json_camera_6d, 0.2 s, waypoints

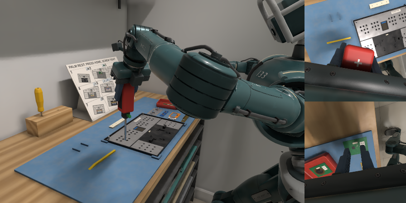R 254 -10 1279, -5 94 33, 88 20 -43, 24. L -90 -19 697, -30 72 63, 82 -15 55, 42. Base. Camera 458, 5 -94 -33
{"right": {"position": [0.254, -0.010, 1.279], "rotation": [0.470, -0.271, 0.840, 0.881, 0.200, -0.429], "gripper": 0.024}, "left": {"position": [-0.090, -0.019, 0.697], "rotation": [-0.492, -0.681, 0.542, 0.819, -0.150, 0.554], "gripper": 0.042}, "base": [0.000, 0.000, 0.000]}

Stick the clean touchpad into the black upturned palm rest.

{"right": {"position": [0.254, -0.006, 1.280], "rotation": [0.458, -0.271, 0.846, 0.887, 0.192, -0.419], "gripper": 0.024}, "left": {"position": [-0.090, -0.020, 0.697], "rotation": [-0.497, -0.678, 0.542, 0.815, -0.150, 0.560], "gripper": 0.032}, "base": [0.000, 0.000, 0.000]}
